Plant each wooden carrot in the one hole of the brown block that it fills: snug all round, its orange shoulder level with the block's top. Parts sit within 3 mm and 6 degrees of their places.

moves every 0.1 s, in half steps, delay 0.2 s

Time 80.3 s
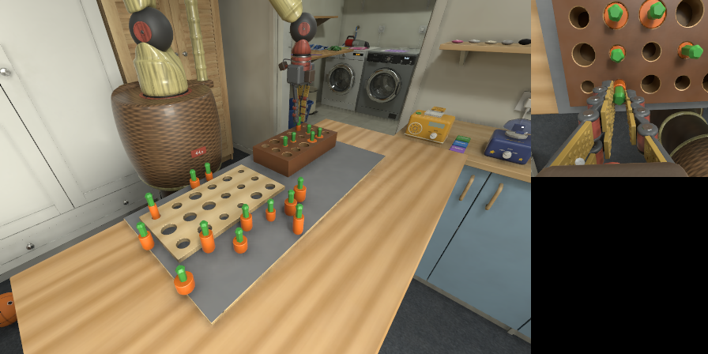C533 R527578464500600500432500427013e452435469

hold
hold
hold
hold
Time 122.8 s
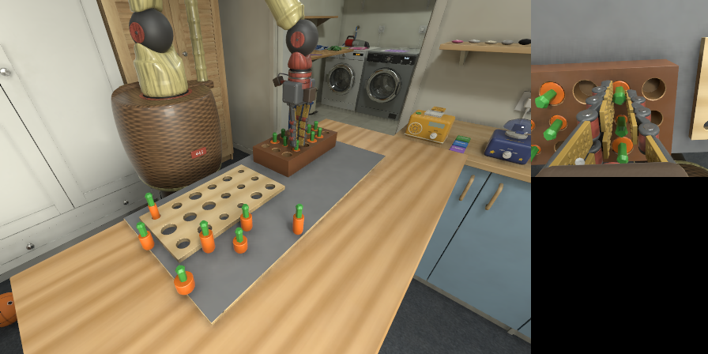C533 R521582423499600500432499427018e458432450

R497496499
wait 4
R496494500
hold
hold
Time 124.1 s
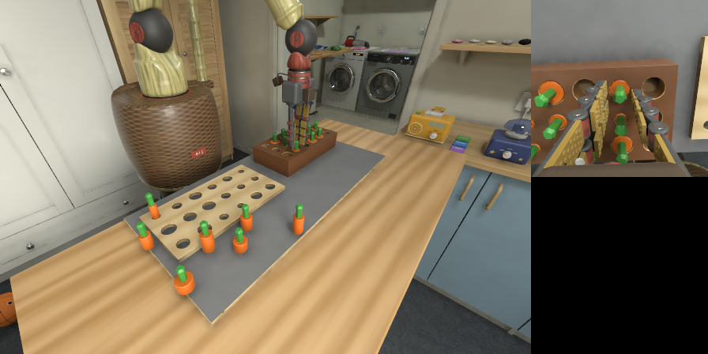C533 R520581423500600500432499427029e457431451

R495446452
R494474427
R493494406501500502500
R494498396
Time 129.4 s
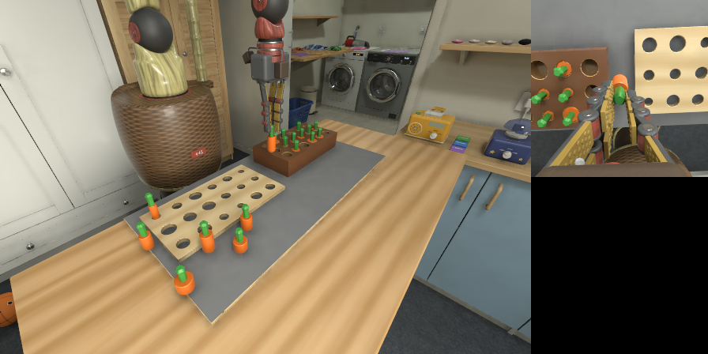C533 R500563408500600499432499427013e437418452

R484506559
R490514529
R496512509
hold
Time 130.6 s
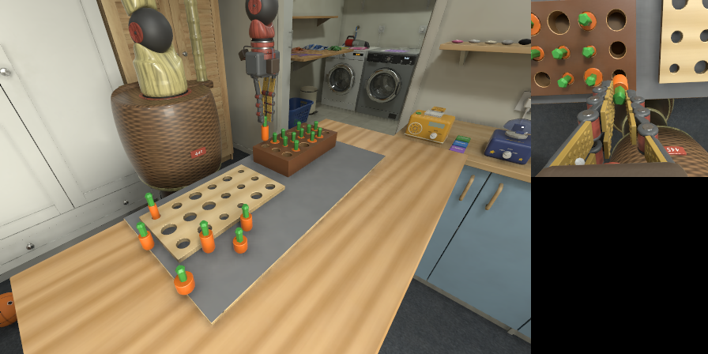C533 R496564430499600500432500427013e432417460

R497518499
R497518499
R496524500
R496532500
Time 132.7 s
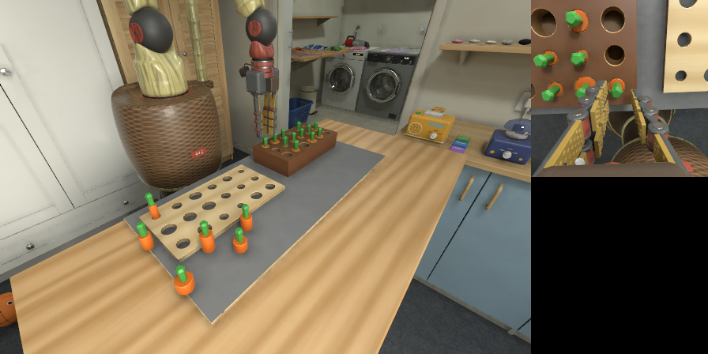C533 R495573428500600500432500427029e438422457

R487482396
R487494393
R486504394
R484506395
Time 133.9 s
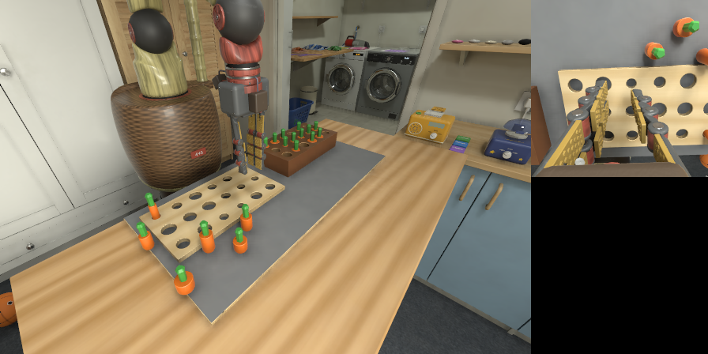C533 R487570365500600501432501427029e440428429

R492522444
R494522474
R498512492
hold
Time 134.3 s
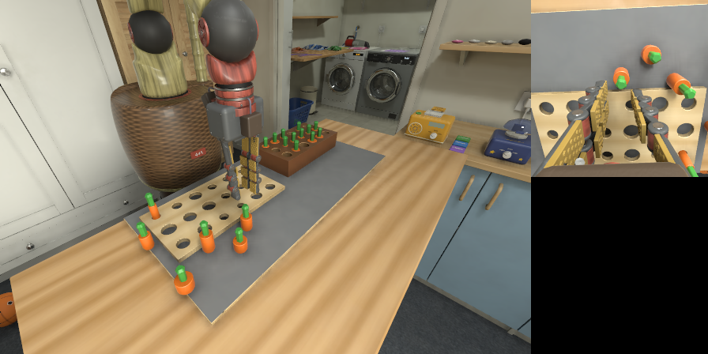C533 R484575350500600501432501427029e442435417

hold
hold
hold
hold
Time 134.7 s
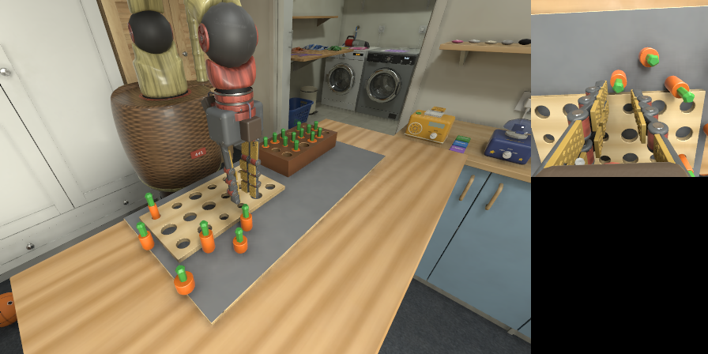C533 R484576350500600500432500427029e442436416

R499498503
hold
R499498503
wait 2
R499510503
R499522503
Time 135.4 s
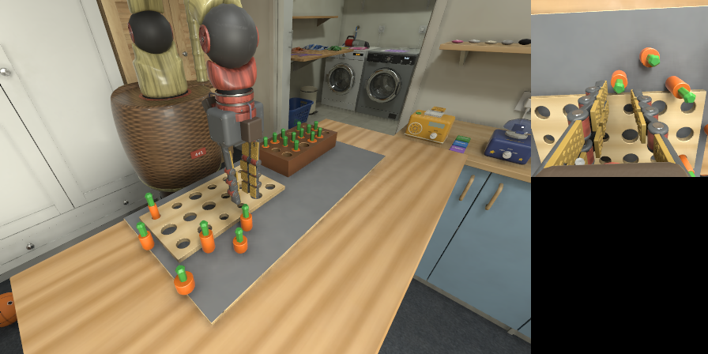C533 R485577350500600500432500427029e442437416

R499532503
R501532502500500500471
R499530503
R498522501
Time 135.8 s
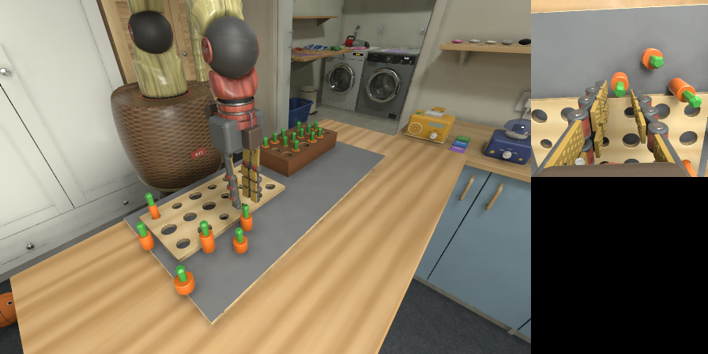C533 R485581350500600500432500427029e443439414

R498510501
hold
hold
R498496501
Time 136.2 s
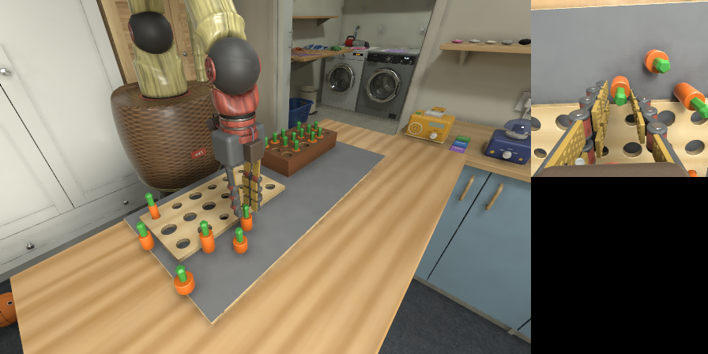C533 R485587350500600500432500427024e445442412

hold
hold
R498480501
R499460505
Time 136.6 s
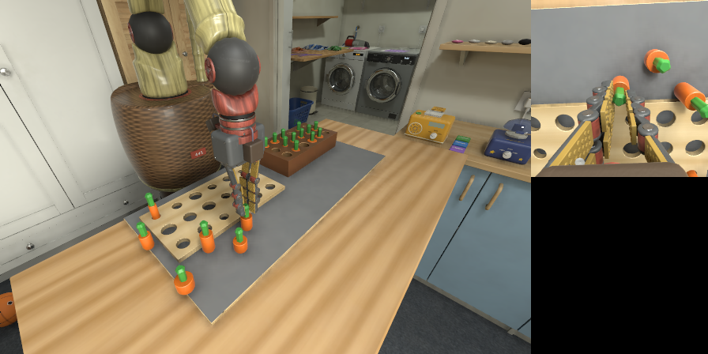C533 R485587350500600500432500427014e445442412

R506438526
R513428553
R521436578
R528452597
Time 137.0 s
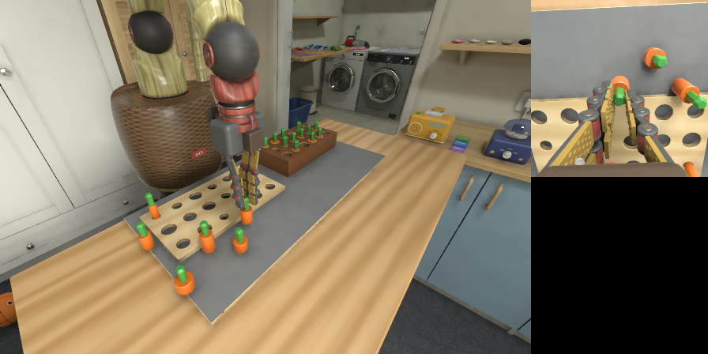C533 R485580352500600500432500427013e443437416

R530468605
R531474607
R530478608
R530480608
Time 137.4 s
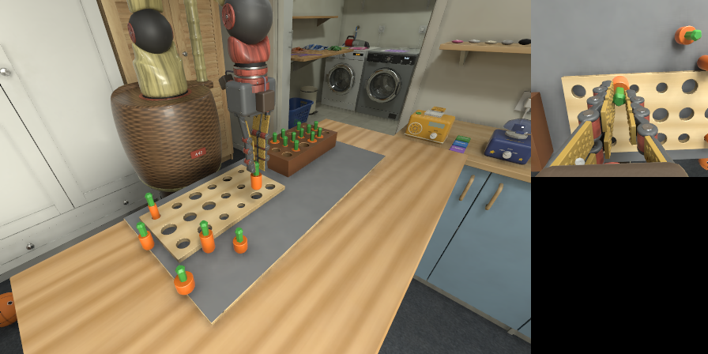C533 R491569370500600499432499427013e442428430

R530480608
R531482610
R531480610
R530480608
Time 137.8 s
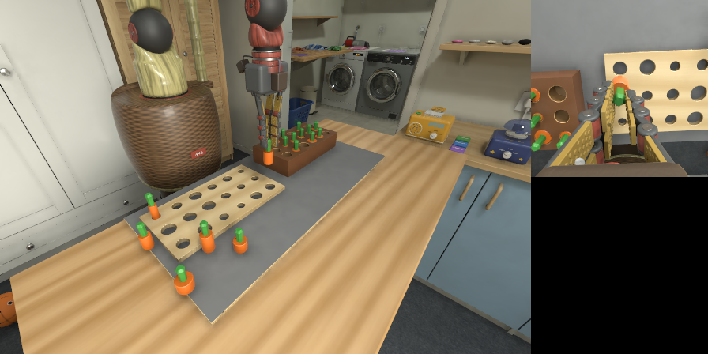C533 R499565393499600499432499427013e441423443

R530480608
R530480608
R530482608
R530482608
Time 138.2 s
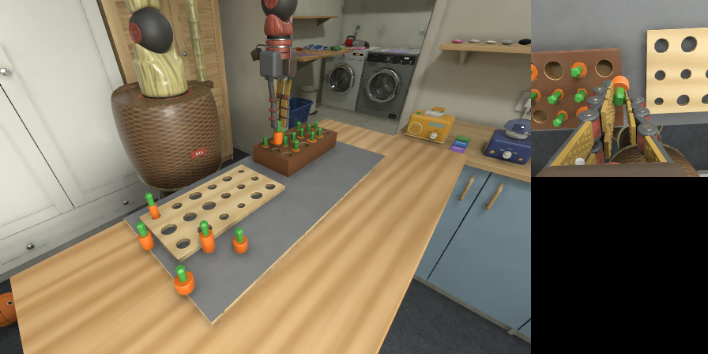C533 R506562415499600499432499427013e440419453

R530488608
R530494608
R527514600
R523530584
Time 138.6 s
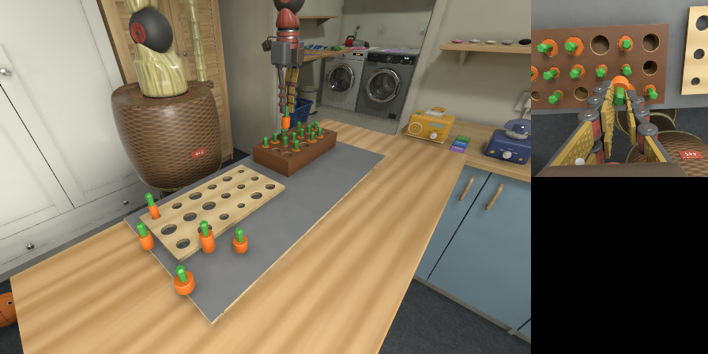C533 R514558438499600499432498427013e441417462

R515538552
R505532520503500498500
R498520504
hold
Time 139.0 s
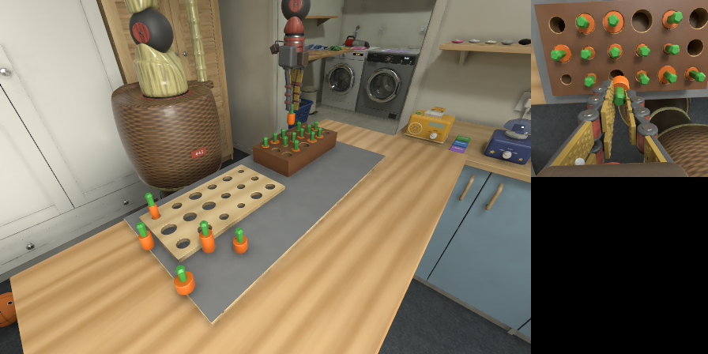C533 R519564455499600499432498427013e446420467

hold
hold
R498508501
R500518500
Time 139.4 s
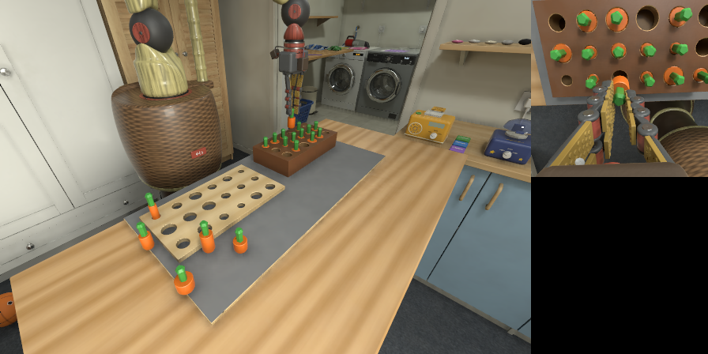C533 R519567455500600500432500427013e448421466

R497522499
R497520499
R497518499
R497520499
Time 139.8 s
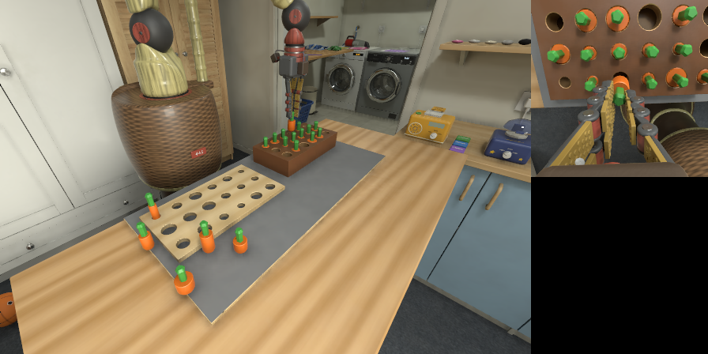C533 R520570455499600500432500427013e450422466

R498524501
R498528501
R497528499
R496524500499500498516
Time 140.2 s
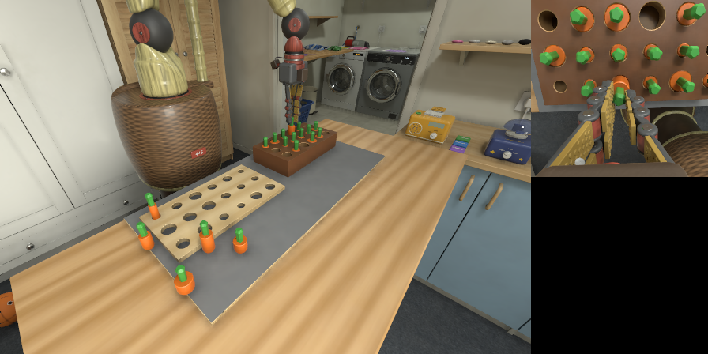C533 R520575455499600500432500427013e453425466

R496518500
R497510502500500500500
hold
hold
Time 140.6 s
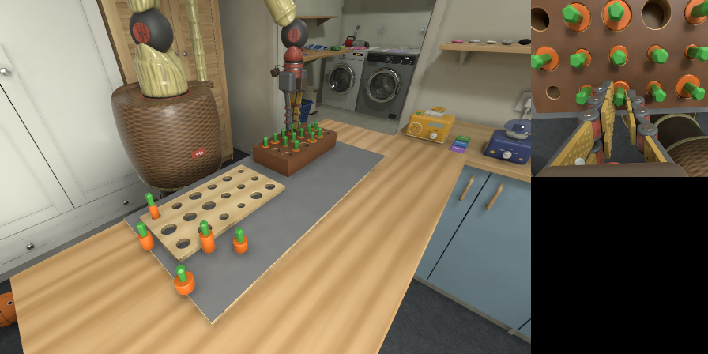C533 R519581455500600500432500427013e456428465

R497496499
hold
hold
hold
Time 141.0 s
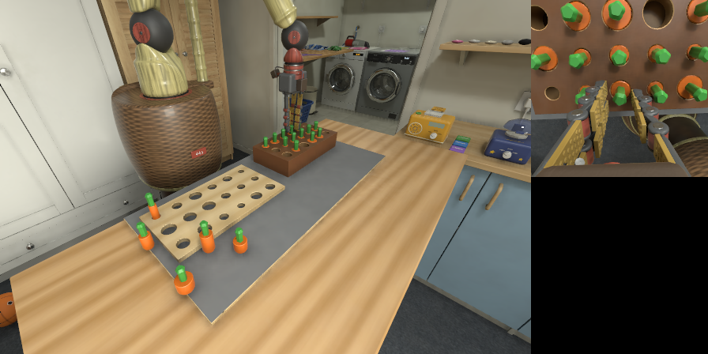C533 R519582455499600500432500427029e457428465

hold
hold
R497496499
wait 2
R497478499
R495458496
R490438480
R483434459
R479452426
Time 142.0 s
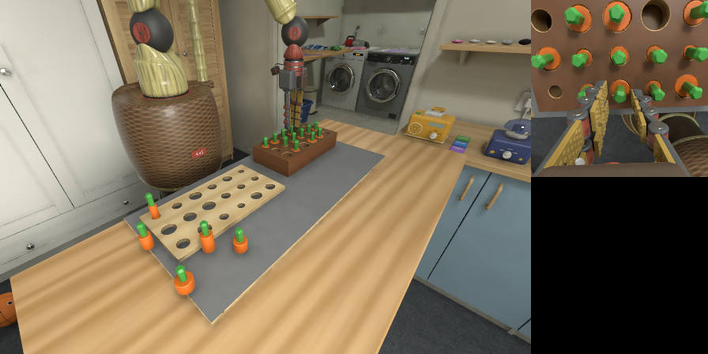C533 R520578455500600500432500427029e454426465

R470480404
R467500390
R467502387
R466504388
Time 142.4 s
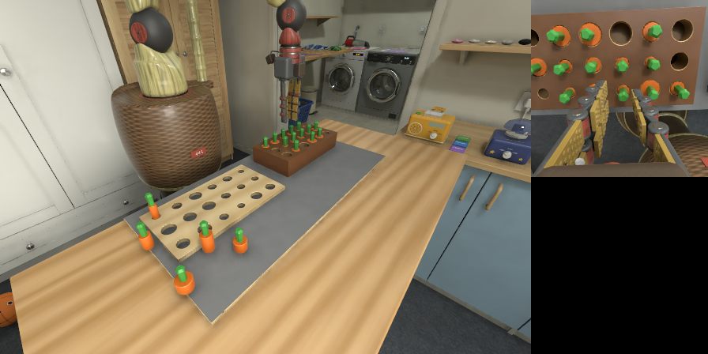C533 R515569442500600501432501427029e447421461

R466502388
R466502388
R467504387
R466504388
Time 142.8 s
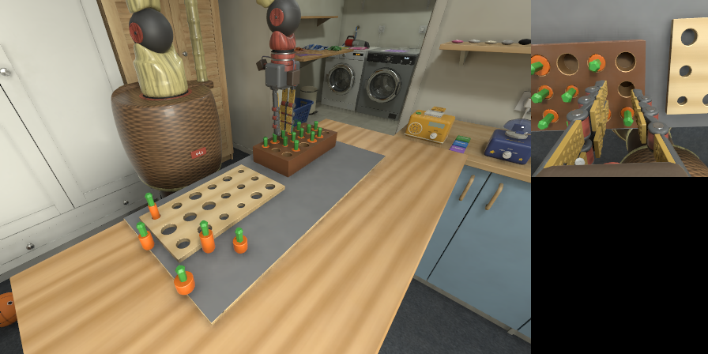C533 R508570418500600501432501427029e446422451

R466504388
R466504388
R465504386
R465504386
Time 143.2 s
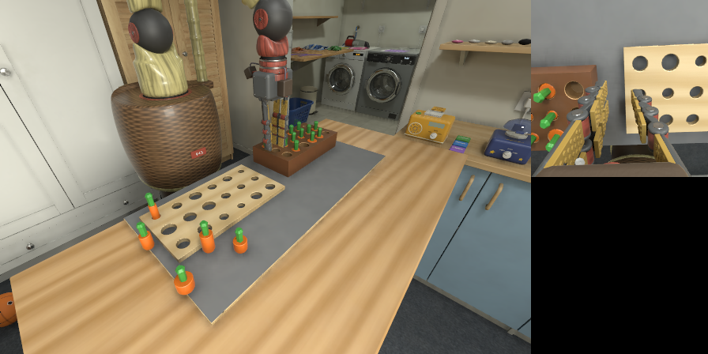C533 R501571395500600502432501427029e445425440

R466504388
R466504388
R467502387
R466504388
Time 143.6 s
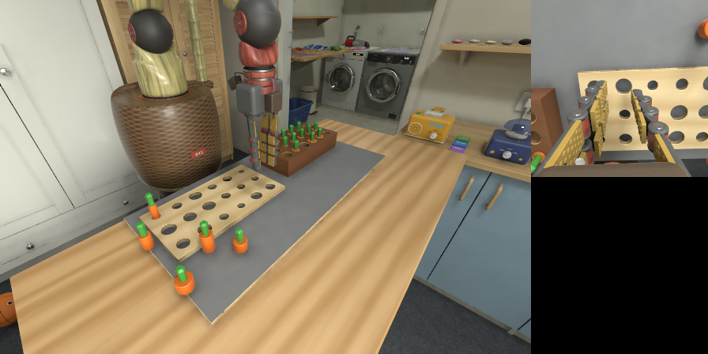C533 R494572372500600502432501427029e444429428

R467504390
R467508394
R471514405
R479522438
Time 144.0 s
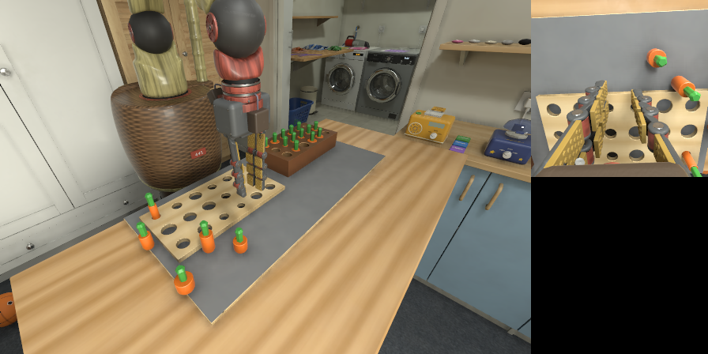C533 R487573349500600502432501427029e443435415

R489526469
R496516493
R499504503
hold
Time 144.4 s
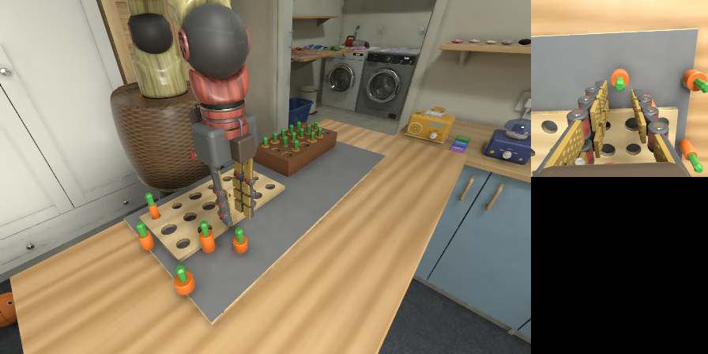C533 R482578334500600502432501427029e443441406

hold
hold
hold
R501498502
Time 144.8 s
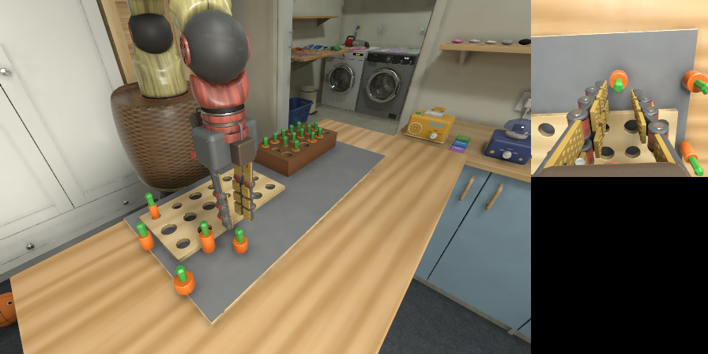C533 R482579334500600501432500427029e443442406

Re501520506
hold
hold
hold
hold
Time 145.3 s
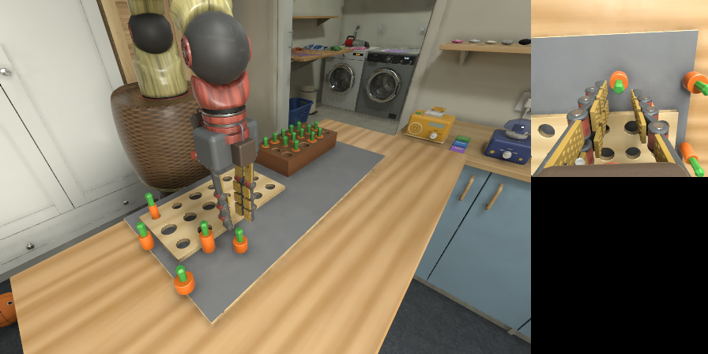C533 R482579334500600501432500427029e443443406

R500510504
R500522504
R499532505
R499534503498500501471
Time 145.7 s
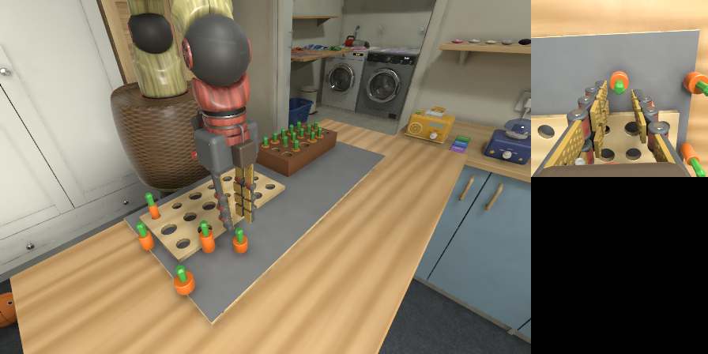C533 R482581335500600501432500427029e443443406

R498530504
R499522503
R498510504
hold
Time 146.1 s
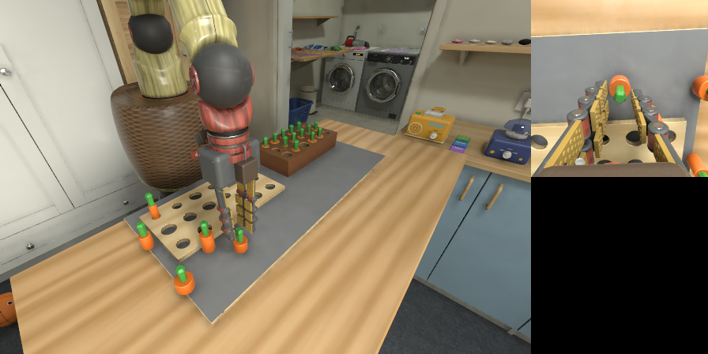C533 R482588335499600500432500427029e444447404

R498496501
hold
hold
hold
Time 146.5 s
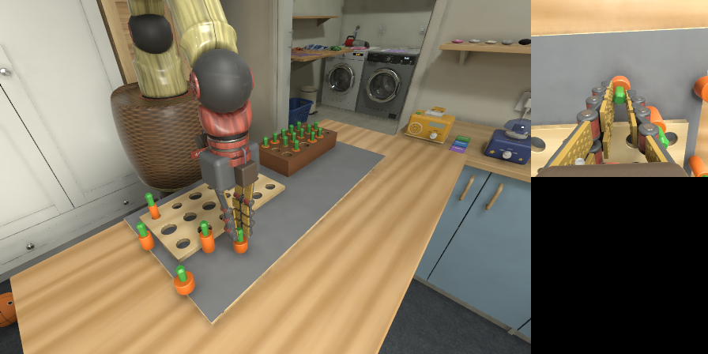C533 R482589335499600500432499427014e445448403

R499482503
R501464506
R508450525
R515448549
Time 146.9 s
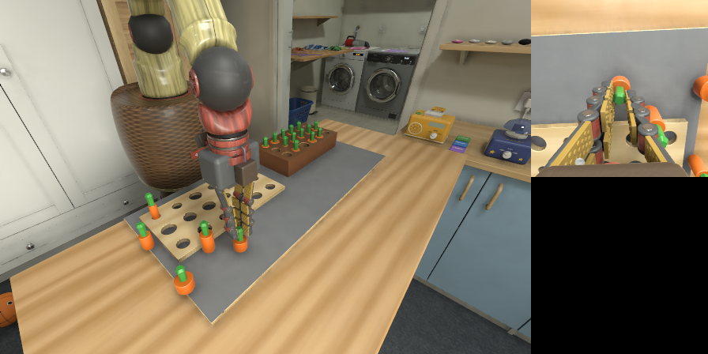C533 R482587335499600500432499427014e444448404

R525452576
R530460594502500499500
R534470601
R534476601
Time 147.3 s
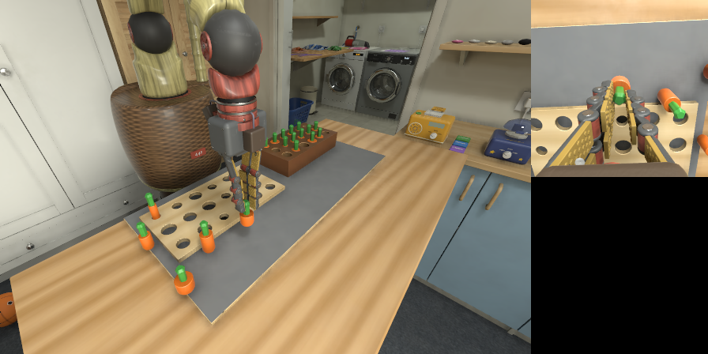C533 R487577346499600499432499427014e444439412

R534480603
R534480603
R534478603
R534480603
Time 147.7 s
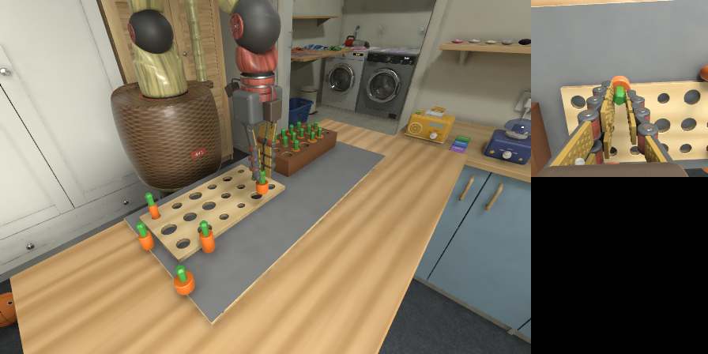C533 R495573367500600499432499427014e445431425

R533480602
R534480601
R534482601
R533484602
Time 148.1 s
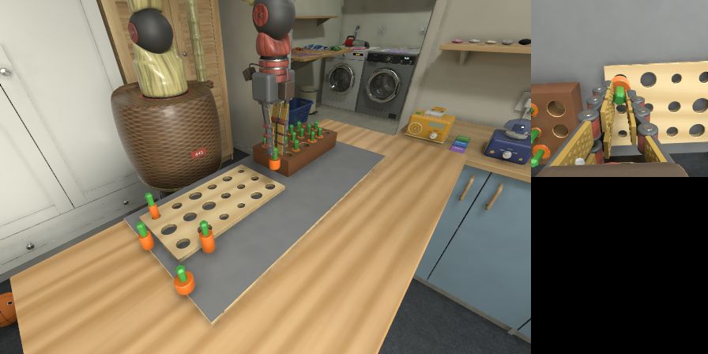C533 R503569389500600499432499427014e446426437

R531490595
R527496584
R517506555
R508514528
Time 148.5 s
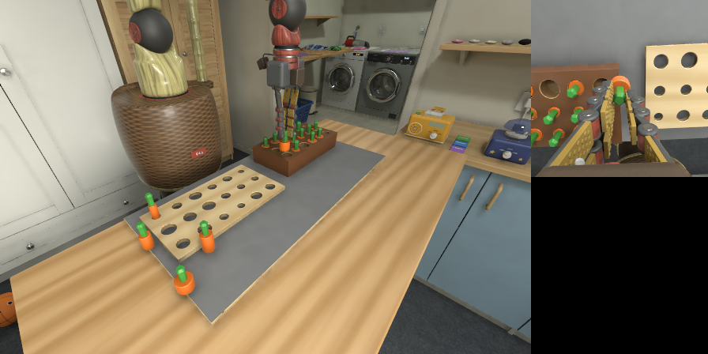C533 R511567409499600499432499427014e447423447

R502510508
hold
R498496501
hold
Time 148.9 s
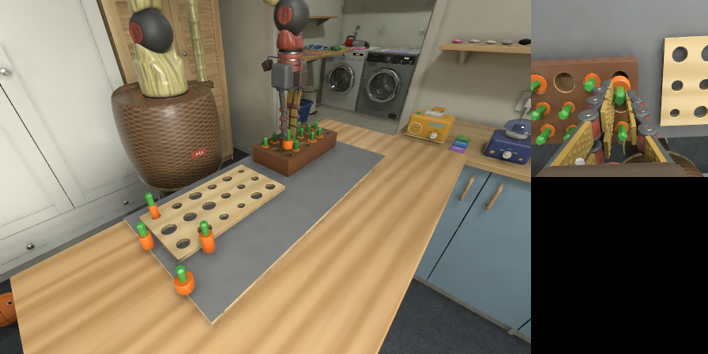C533 R513569414499600500432499427014e449424449

hold
hold
R496498498
hold
R495496499
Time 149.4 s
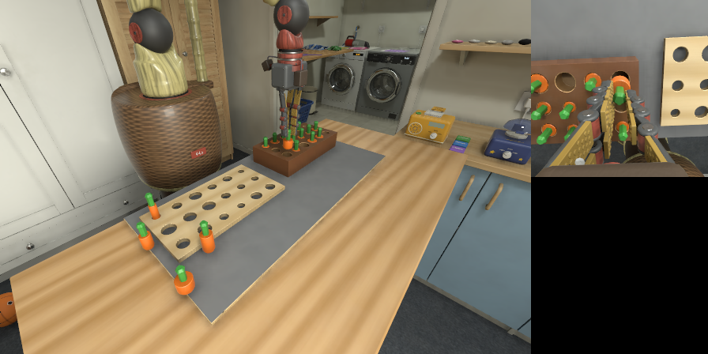C533 R513569415500600500432500427014e449424450

hold
hold
hold
R498508501
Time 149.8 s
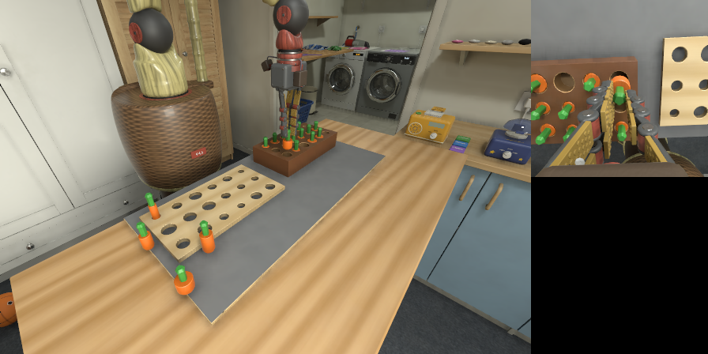C533 R512569414500600500432500427014e448423449

R498518501
R498522501
R498518501
R497520499
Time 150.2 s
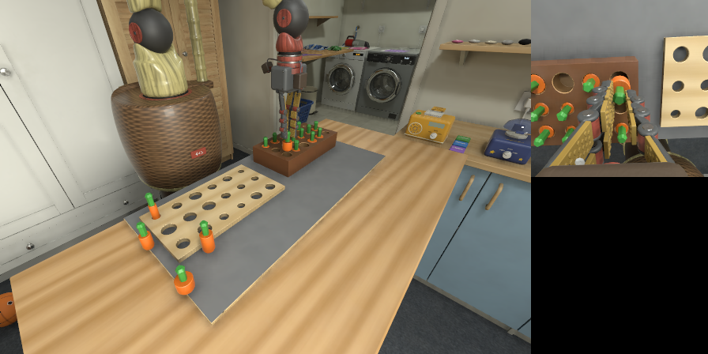C533 R512571414499600500432500427014e450425449

R496522500
R497526499
R497528499500500500515
R497522499
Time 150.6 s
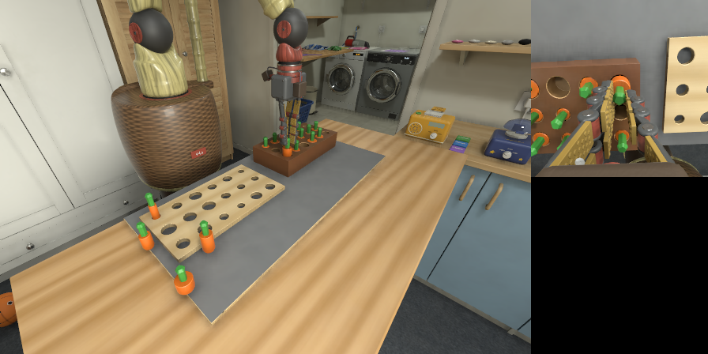C533 R512576414499600500432500427014e452427447

R496512500
hold
hold
R497496499
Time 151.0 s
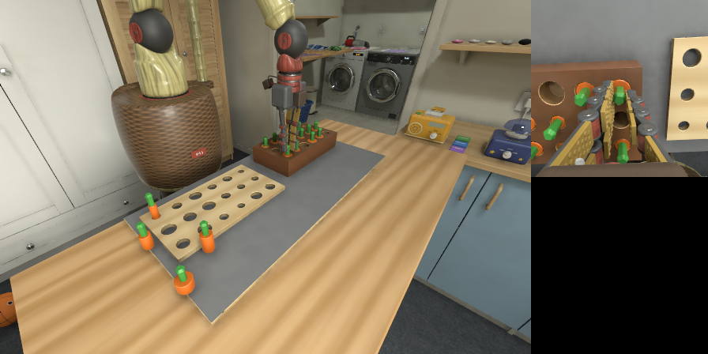C533 R513582414499600500432500427014e455430446

hold
hold
hold
R498482501
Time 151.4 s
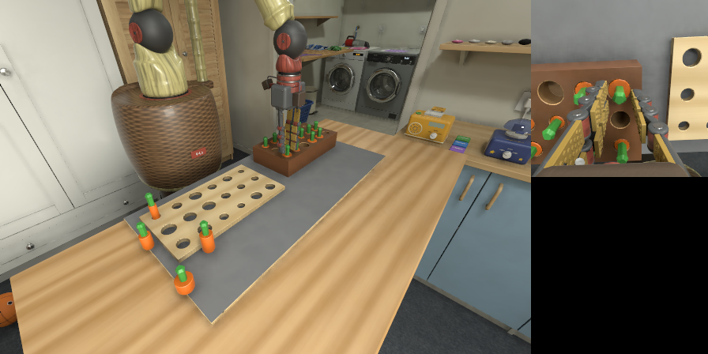C533 R512582414499600500432500427029e455430446

R496464498
R490442487
R479432473
R467446445
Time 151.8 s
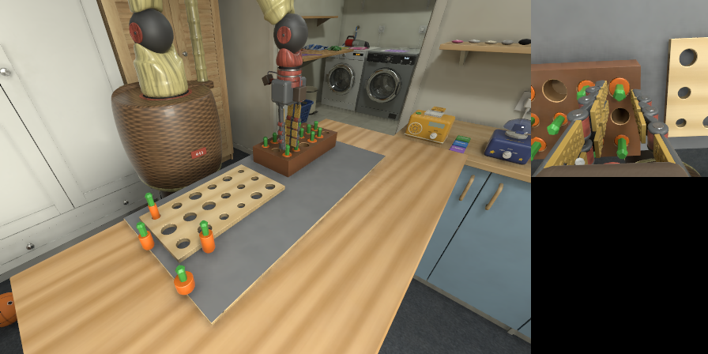C533 R512577414499600500432500427029e453428447

R453472421
R447492408
R448496405
R446498406
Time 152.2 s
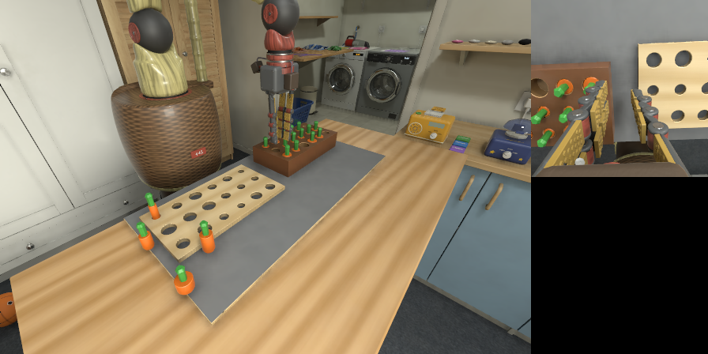C533 R505568402500600501432500427029e446423445

R444498406
R444498406
R444498406
R445498405
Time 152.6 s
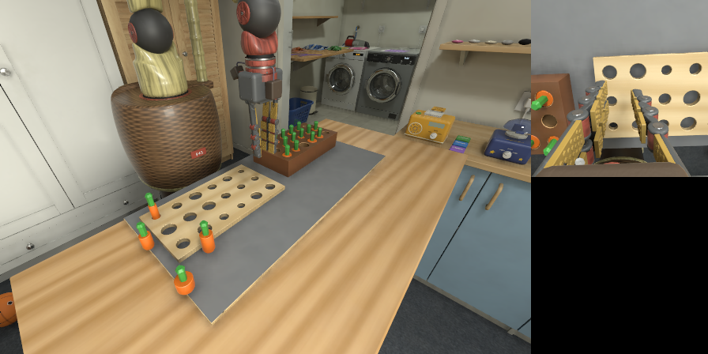C533 R493568382500600501432501427029e442424436

R445500405
R445500405
R445500407
R445498407
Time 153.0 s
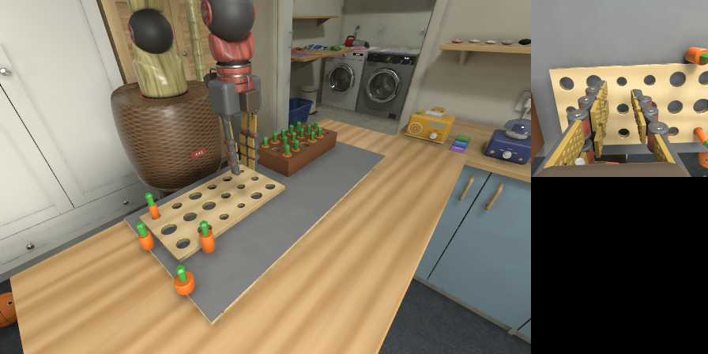C533 R482569363500600501432501427029e439427427

R446498406
R450506413
R457512423
R471520452
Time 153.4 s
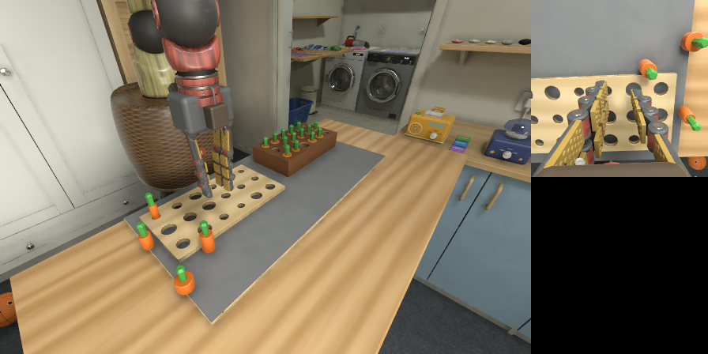C533 R470569343500600501432501427029e435430416

R485522479
R496514498
hold
Re498518508
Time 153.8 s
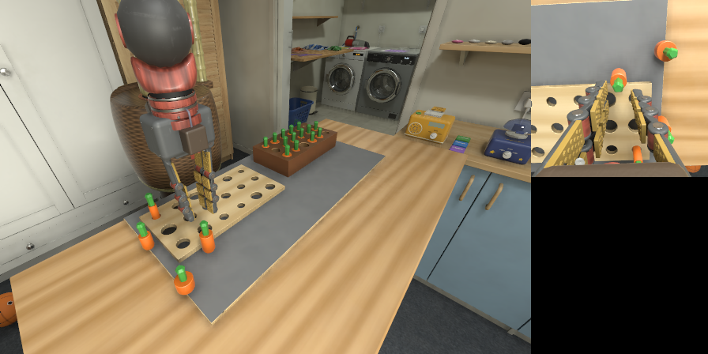C533 R465574334500600501432501427029e433436408

hold
hold
R500508504
R500520504
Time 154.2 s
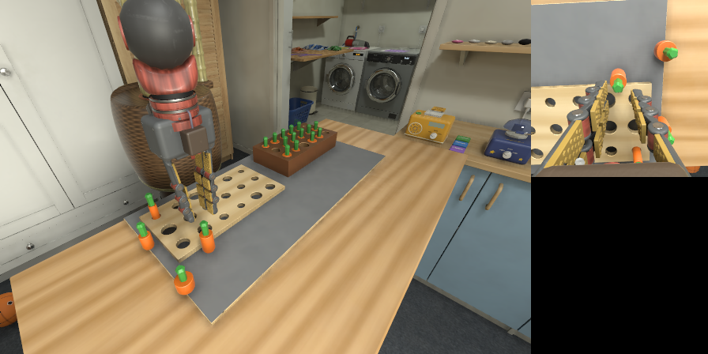C533 R465574334500600501432500427029e433437409

R500532504
R499532503499500498471
R498530504
R499520503
